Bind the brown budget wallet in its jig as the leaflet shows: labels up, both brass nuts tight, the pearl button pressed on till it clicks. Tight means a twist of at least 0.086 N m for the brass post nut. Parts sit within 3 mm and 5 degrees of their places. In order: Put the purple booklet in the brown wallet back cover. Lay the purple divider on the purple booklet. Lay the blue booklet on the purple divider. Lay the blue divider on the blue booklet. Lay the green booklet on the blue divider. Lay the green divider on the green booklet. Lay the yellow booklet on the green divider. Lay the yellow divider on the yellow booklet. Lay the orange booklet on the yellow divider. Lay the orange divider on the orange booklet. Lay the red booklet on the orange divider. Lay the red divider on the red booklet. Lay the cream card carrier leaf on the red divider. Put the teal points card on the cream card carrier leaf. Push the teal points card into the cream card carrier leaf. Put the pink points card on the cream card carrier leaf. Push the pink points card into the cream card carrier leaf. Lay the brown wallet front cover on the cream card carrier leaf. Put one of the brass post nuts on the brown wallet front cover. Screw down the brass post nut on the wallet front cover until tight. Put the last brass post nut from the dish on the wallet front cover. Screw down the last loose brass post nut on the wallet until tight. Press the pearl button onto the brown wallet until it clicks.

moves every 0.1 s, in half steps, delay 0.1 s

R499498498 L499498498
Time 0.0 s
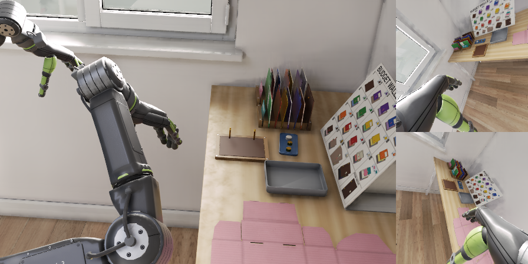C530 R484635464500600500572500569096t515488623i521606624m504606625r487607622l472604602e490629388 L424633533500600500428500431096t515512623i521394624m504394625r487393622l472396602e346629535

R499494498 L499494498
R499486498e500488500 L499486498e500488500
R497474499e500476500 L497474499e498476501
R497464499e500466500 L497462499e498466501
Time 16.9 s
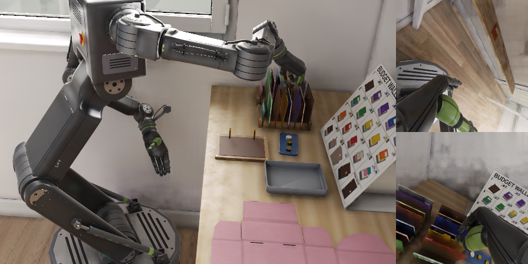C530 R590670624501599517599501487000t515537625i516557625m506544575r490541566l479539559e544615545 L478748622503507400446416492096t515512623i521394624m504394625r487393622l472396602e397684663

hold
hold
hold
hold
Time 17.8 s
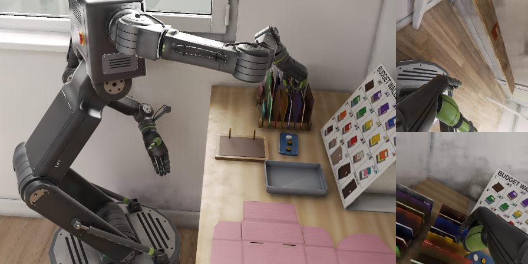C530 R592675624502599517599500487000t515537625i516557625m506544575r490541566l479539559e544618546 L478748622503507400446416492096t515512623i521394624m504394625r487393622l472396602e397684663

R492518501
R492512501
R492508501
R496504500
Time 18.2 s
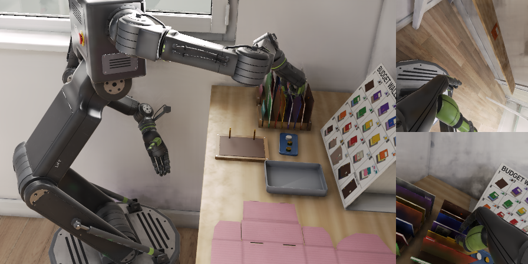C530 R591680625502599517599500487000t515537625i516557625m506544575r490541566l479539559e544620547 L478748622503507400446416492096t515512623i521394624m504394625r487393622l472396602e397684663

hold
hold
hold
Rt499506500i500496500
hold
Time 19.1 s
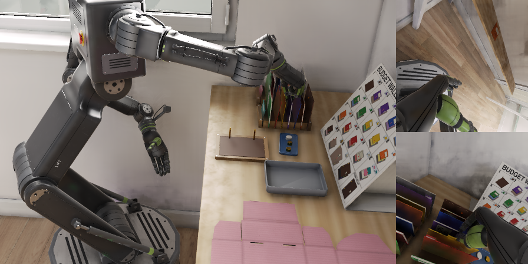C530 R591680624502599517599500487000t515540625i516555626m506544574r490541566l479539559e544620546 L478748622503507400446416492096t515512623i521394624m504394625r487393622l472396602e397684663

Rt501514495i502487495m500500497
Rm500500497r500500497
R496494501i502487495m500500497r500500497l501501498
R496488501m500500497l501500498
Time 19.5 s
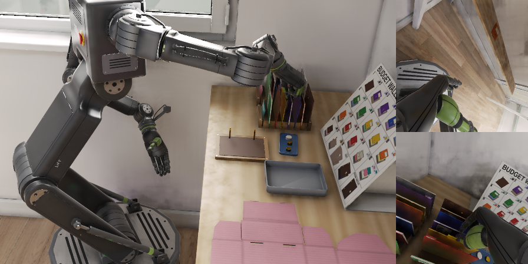C530 R591680624502599517599500487000t515541625i516554625m506544571r490541563l479539556e544620546 L478748622503507400446416492096t515512623i521394624m504394625r487393622l472396602e397684663

R498476501m500500497r500500497l500500498
R498462501t502514495m500500497r500500497l500500498
R498444501
R497426499m500500497r500501497l500501498
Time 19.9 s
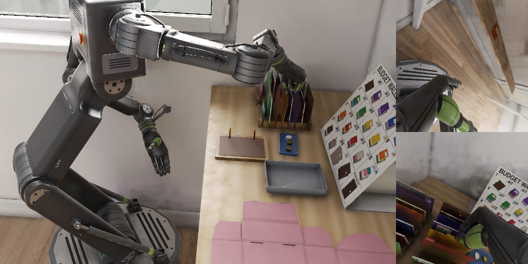C530 R590674625502598517599500487000t515541625i516554625m506544567r490540559l479540554e544619546 L478748622503507400446416492096t515512623i521394624m504394625r487393622l472396602e397684663

R494416496499502503500
R490412491500504504500
R486420482501510508500m500501498r499501499l500501499
R482436471502518514500
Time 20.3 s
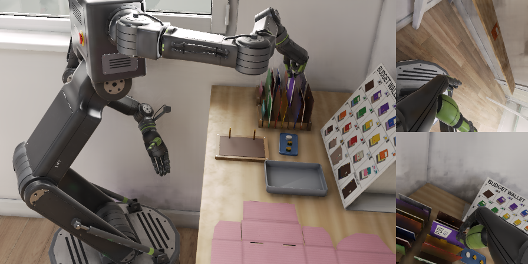C530 R589657623501598517599502484000t515541625i516554625m506544565r490541557l479540552e544611545 L478748622503507400446416492096t515512623i521394624m504394625r487393622l472396602e397684663

R476454462502522521500
R472470457503526523500m500500499r500501499
R471482455505528524500
R471486454505528524500
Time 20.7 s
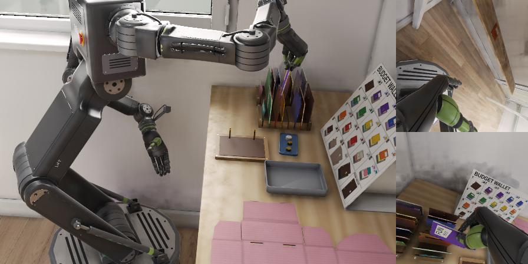C530 R584648615489597521593517467000t515541625i516554625m506545563r490542556l478541551e543606541 L478748622503507400446416492096t515512623i521394624m504394625r487393622l472396602e397684663

R472490451507528523500
R470494452509528522500
R469500450509526522500
R469502450509526522500
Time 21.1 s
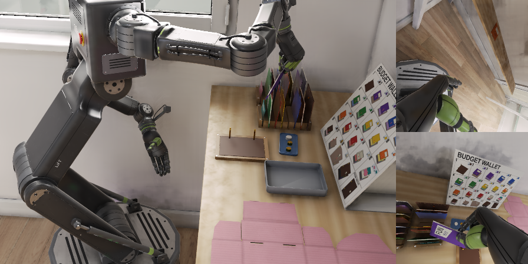C530 R577647605479593530580535451000t515541625i516554625m506545563r490543556l478541551e541606533 L478748622503507400446416492096t515512623i521394624m504394625r487393622l472396602e397684663

R467502451511528522500
R468504453513528521500
R470508452515528520500
R470510452515528520500
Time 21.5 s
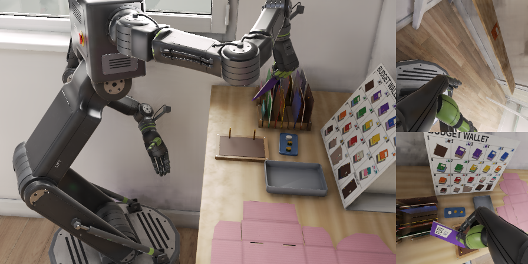C530 R571648594473586544561551440000t515541625i516554625m506545563r490543556l478541551e535608523 L478748622503507400446416492096t515512623i521394624m504394625r487393622l472396602e397684663

R468510453516526517500
R468512453517526517500
R468516453517528517500
R468518453517528517500
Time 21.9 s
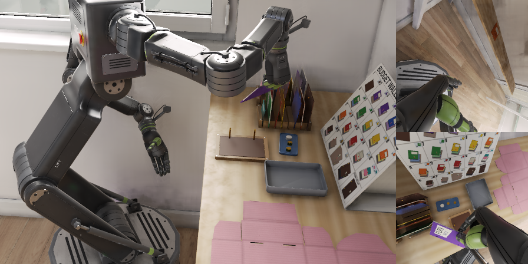C530 R564651584473575560541565436000t515541625i516554625m506545563r490543556l478541551e526610511 L478748621503507400446416492096t515512623i521394624m504394625r487393622l472396602e397684663

R468520453519528514500
R469522454520528513500
R469524454522526513500
R469526456522526511500
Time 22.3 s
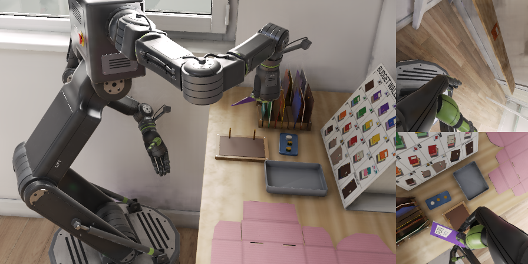C530 R557656573481561577517579442000t515541625i516554625m506545563r490543556l478541551e509609496 L478748621503507400446416492096t515512623i521394624m504394625r487393622l472396602e397684663

R470528458521528509500
R471532460523528508500
R472536462523528508500e428484471
R472538464522528506500e433490477
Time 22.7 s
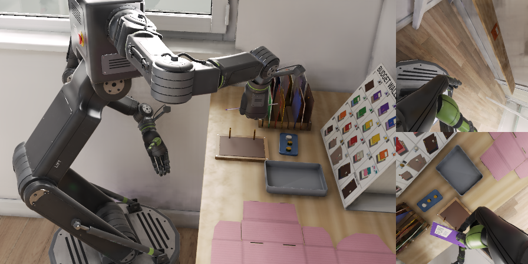C530 R551663564496546589501589454000t515541625i516554625m506545563r490543556l478541551e493605488 L478748621503507400445417492096t515512623i521394624m504394625r487393622l472396602e397684663

R475540465523528504500e434486481
R476546467523528504500
R477556470521524504500
R481564475518520501500
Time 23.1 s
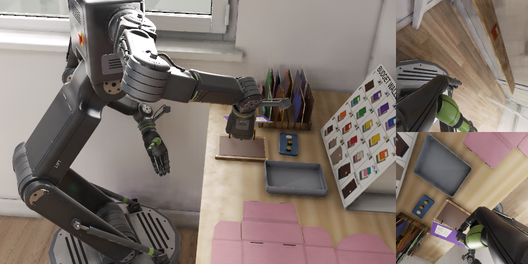C530 R546672557513530595491595471000t515541625i516554625m506545563r490543556l478541551e481602485 L478748621503507400445417492096t515512623i521394624m504394625r487393622l472396602e397684663

R485566478513516501500
R490560485509512501500
R495544493
R497526499500502500500
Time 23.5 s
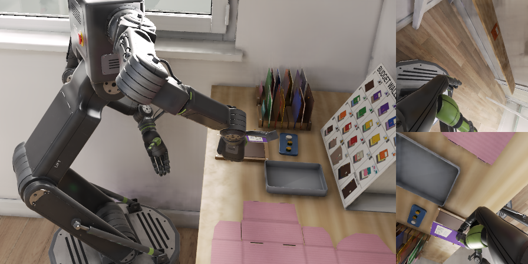C530 R544684554521523595488597479000t515541625i516554625m506545563r490543556l478541551e481603485 L478748621503507400445417492096t515512623i521394624m504394625r487393622l472396602e397684663

R499510503
R499502503
hold
hold
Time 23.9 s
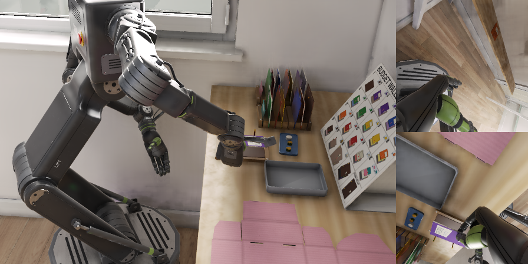C530 R543687553522523595489597479000t515541625i516554625m506545563r490543556l478541551e482604485 L478748621503507400445417492096t515512623i521394624m504394625r487393622l472396602e397684663

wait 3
R501498504
R504500505
hold
R501500504
hold
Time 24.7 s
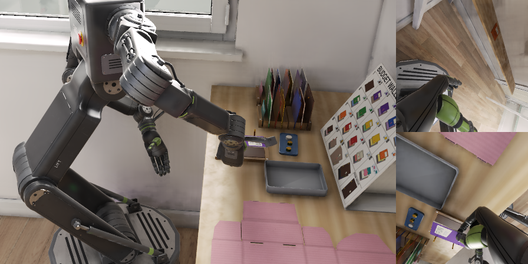C530 R544687554522523595488597479000t515541625i516554625m506545563r490543556l478541551e483604486 L478748621503507400445417492096t515512623i521394624m504394625r487393622l472396602e397684663

hold
R501498513
R501496523500502500500
R501496534502502499500
R501496540502502499500
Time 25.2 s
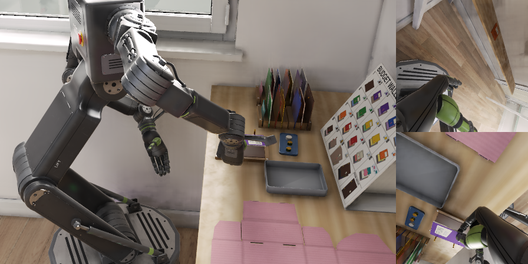C530 R544687556522523595488597479000t515541625i516554625m506545563r490543556l478541551e484604486 L478748621503507400445417492096t515512623i521394624m504394625r487393622l472396602e397684663

R501496545
R500496543500502500500
R500498537
R500498528502502499500
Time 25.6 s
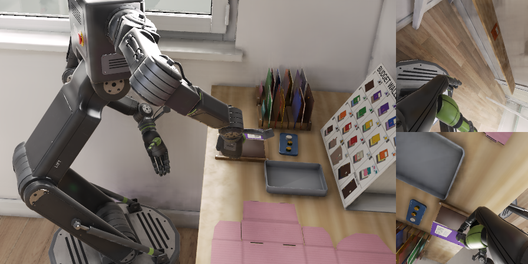C530 R544686564524522595488597481000t515541625i516554625m506545563r490543556l478541551e488605487 L478748621503507400445417492096t515512623i521394624m504394625r487393622l472396602e397684663

R500502515t503514495l500501500
R500504504
R501506502
R501506502
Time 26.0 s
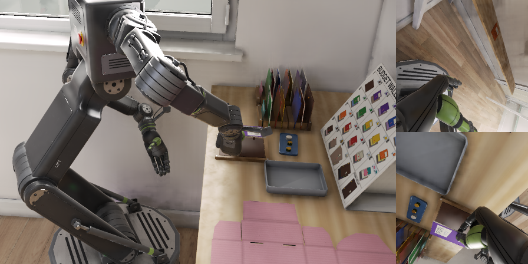C530 R544687568524521595489598482000t515541625i516554625m506545563r490543556l478542551e491605488 L478748621503507400445417492096t515512623i521394624m504394625r487393622l472396602e397684663

R501506502
R501506502
R501506504
R500506504
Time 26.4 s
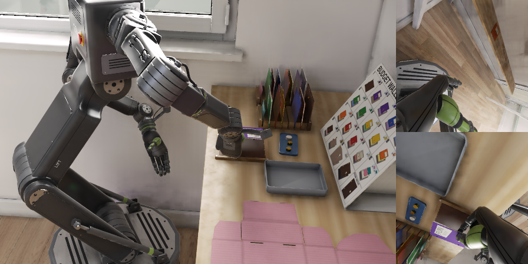C530 R544688568525521595489598482000t515541625i516554625m506545563r490543556l478542551e492606488 L478748621503507400445417492096t515512623i521394624m504394625r487393622l472396602e397684663

R500506504
R500506504
hold
R501500502
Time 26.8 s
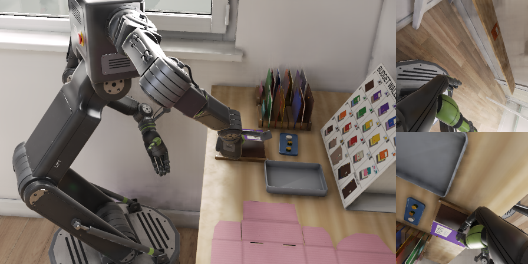C530 R544690568524521595489598482000t515541625i516554625m506545563r490543556l478542551e493606488 L478748621503507400445417492096t515512623i521394624m504394625r487393622l472396602e397684663

hold
R501500502
hold
hold
R501504502498500501500
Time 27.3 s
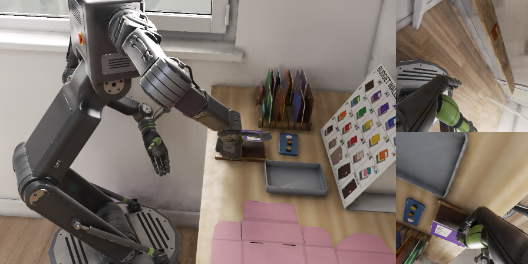C530 R544690568524521595489598482000t515541625i516554625m506545563r490543556l478542551e493607488 L478748621503507400445417492096t515512623i521394624m504394625r487393622l472396602e397684663

R501512502
R499520503496500500500
R499524503
R501520504496500501500
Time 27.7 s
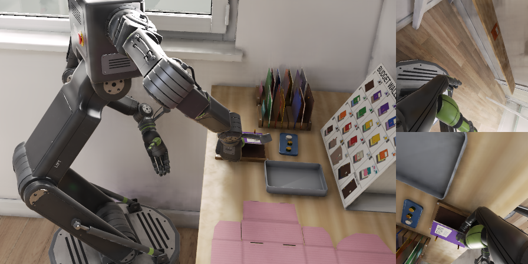C530 R544694568524523594488597480000t515541625i516554625m506545563r490543556l478542551e496608489 L478748621503507400445417492096t515512623i521394624m504394625r487393622l472396602e397684663

R501516504496500501500
R501510502
hold
hold
